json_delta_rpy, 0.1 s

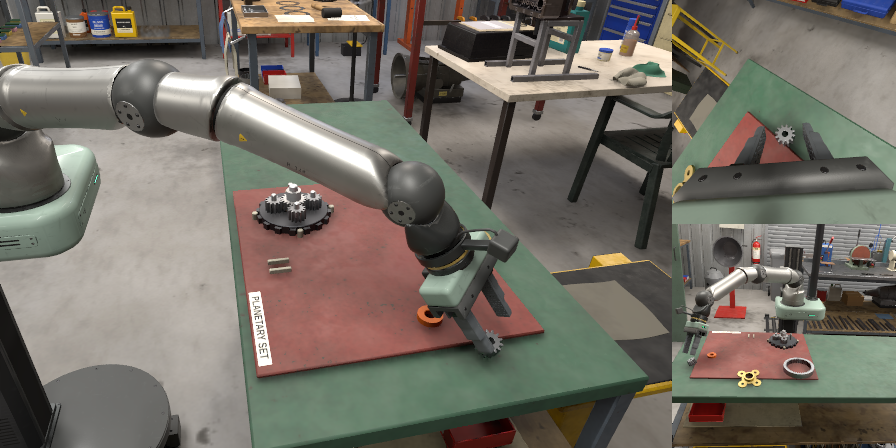R 732 -502 61, 53 -23 -82, -70 -66 -28, 52. Camera 401 -926 525, 21 82 -54, 97 -23 4

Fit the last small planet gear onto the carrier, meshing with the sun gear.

{"arm": {"position": {"x": 1.7, "y": 2.1, "z": -9.2}, "rotation": {"roll": 0.0, "pitch": 0.0, "yaw": 0.5}}}
